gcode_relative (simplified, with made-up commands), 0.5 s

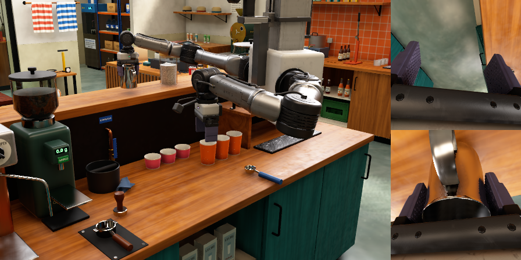R 543 -616 445, 0 0 -100, 94 33 0, 76. L 405 273 398, 0 0 -100, 0 -100 0, 94. Base. Camera 781 1462 815, -26 -91 -31, -96 27 1

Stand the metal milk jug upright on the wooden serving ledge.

T1 G91 G1 X0.0 Y0.3 Z-9.0 A0.0 B0.0 C0.0 S66.5
M100 (base) 0.1 -0.3 0.0
